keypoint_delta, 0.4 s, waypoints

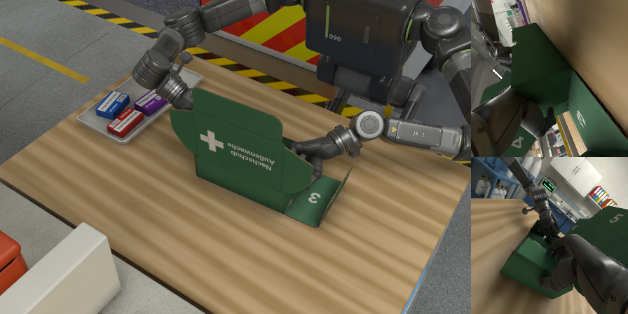R -41 875 946, 32 93 -18, 80 -37 -47, 52, tips 15 13 124, 21 79 125, 4 80 125, -12 80 122, -27 82 109. L 119 909 812, -43 42 -80, 88 0 -48, 0, tips 17 -36 106, 19 -51 107, 7 -45 63, -10 -43 56, -22 -42 51. Base. Camera 953, 0 71 71, 100 0 0

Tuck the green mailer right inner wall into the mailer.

R512504493475499514472520516t500500499i500495500m500495500r500495500l500496500 L500508499499497499499497499t504483489i504515488r500500500l501501501
